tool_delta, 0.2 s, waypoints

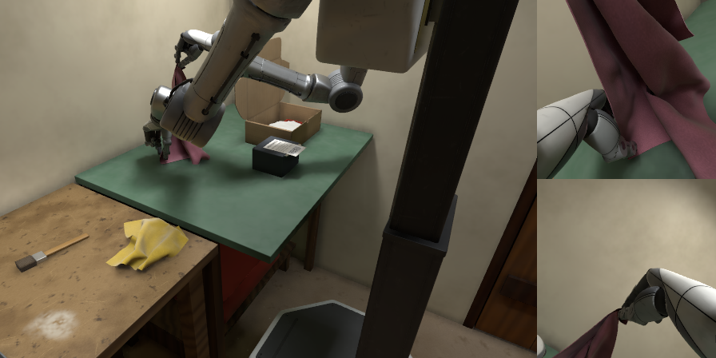R -263 252 1144, -56 77 31, -67 -64 37, 0, tips 18 48 135, 17 63 135, 7 49 67, -11 47 60. L -334 525 1065, 0 100 0, 66 0 -76, 15, tips 15 -30 134, 17 -74 135, 7 -47 80, -11 -44 71. Base. Camera 1350, 1 50 87, 100 -3 0

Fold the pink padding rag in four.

R500500500t501513495i502488496m500500500r500499500 L500500500500500500494t501496500i500505500m500500499r500500499 B500500500
